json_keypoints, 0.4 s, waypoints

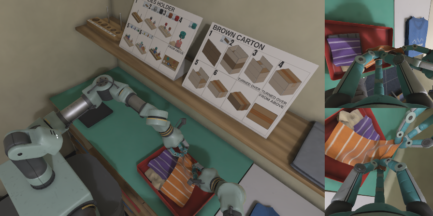R 499 -266 214, 27 72 -63, 86 11 50, 1, tips 0 -5 148, 7 5 146, -7 9 148. L 516 -174 238, 32 -43 -84, 41 -74 54, 0, tips 0 6 148, 5 -3 148, -9 -5 149. Base. Camera 47 -437 1043, 53 46 -71, 70 -71 6
{"right": {"points": [466.0, -352.8, 290.3, 489.6, -267.2, 209.0, 507.8, -264.8, 219.5], "thumb": [0.0, -5.0, 148.0], "index": [7.2, 5.3, 146.1], "middle": [-7.4, 9.0, 148.1]}, "left": {"points": [477.8, -122.4, 339.4, 520.5, -181.7, 243.7, 512.3, -166.9, 233.0], "thumb": [0.0, 6.5, 147.9], "index": [4.7, -3.2, 147.8], "middle": [-8.7, -5.5, 149.3]}, "base": [0.0, 0.0, 0.000]}

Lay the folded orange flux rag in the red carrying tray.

{"right": {"points": [484.8, -349.8, 283.3, 495.2, -270.5, 189.1, 544.3, -261.2, 220.9], "thumb": [0.0, 24.9, 126.5], "index": [-24.3, -13.8, 118.0], "middle": [26.1, -14.7, 116.8]}, "left": {"points": [496.5, -123.9, 329.3, 551.6, -198.0, 246.2, 525.9, -151.0, 211.7], "thumb": [0.0, -23.4, 127.3], "index": [-28.9, 16.5, 115.9], "middle": [29.1, 16.7, 115.4]}}
